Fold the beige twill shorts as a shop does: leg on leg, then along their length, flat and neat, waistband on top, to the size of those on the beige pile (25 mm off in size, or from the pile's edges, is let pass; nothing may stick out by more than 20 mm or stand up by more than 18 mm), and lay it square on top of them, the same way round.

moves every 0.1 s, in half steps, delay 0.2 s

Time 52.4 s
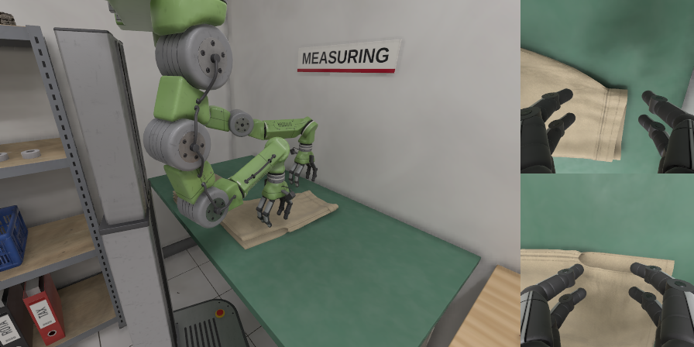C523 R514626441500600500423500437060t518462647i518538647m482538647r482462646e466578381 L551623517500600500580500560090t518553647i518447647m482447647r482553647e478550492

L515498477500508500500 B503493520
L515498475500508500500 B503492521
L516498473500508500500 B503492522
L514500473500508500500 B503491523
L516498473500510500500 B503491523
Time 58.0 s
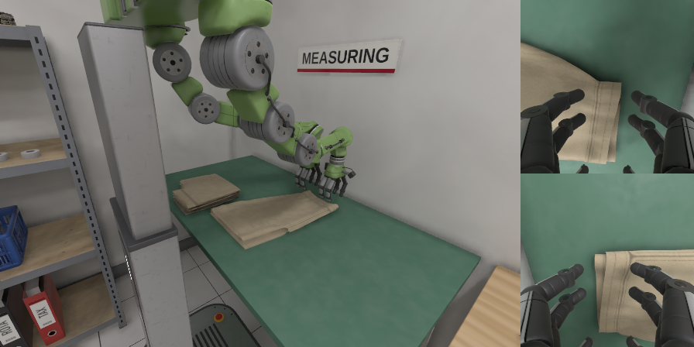C523 R578627487500600500420500440060t518462647i518538647m482538647r482462646e527557429 L557627516500600500580500560060t518538647i518462647m482463647r482538647e487545487

R498504499t500503500i500497500m500497500r500503500 L497504497t500498500i500503500m500503500r500497500
R498510499t500509498i500487498m500487498r500513498 L499510498t500491499i500513498m500513498r500487498
R499516498t500503500i500495500m500495500r500504500 L499516496498500501500t500497500i500504500m500505500r500495500
R499520498t500498500i500502500m500502500r500498500 L499518496t500501500i500498500m500498500r500502500
R499522498499500502500t500496501i500506501r500494501 L501520496i500494501
R499520498 L502522494
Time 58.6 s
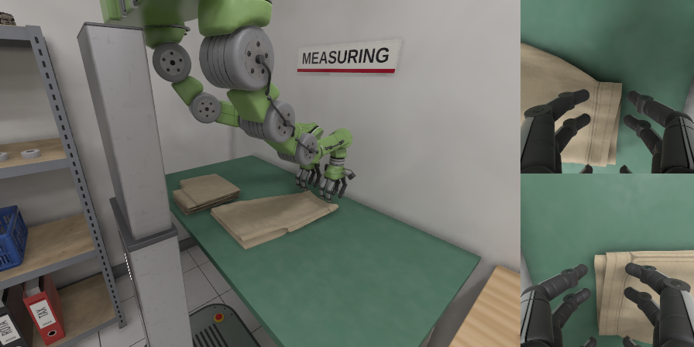C523 R578630487500600500420499440050t518466646i518532646m482532646r482468646e527556430 L557630515499600499580501560050t518534646i518468646m482469646r482532646e489545488

R499522498 L500522494
R497524497500500500500 L499522496499500502500
R496520499 L499520496
R499518498 L499518496
R499516498499500502500 L497516495
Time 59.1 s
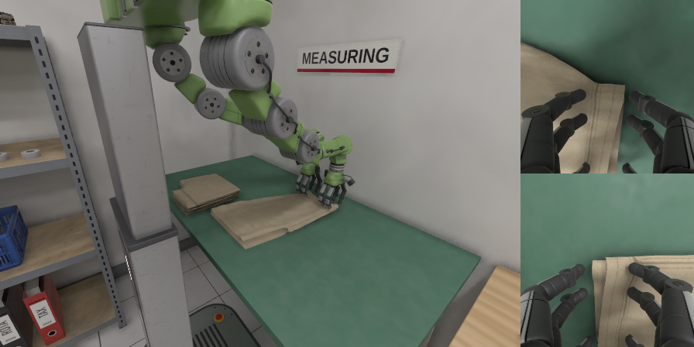C523 R578637487498600499420498440056t518464647i518536647m482535646r482464647e529554432 L558637514498600499580502560055t518536646i518464647m482465646r482535646e493543489

R497512497 L497510495
R497506497 L497504495
R497502497 L495500496
hold
hold
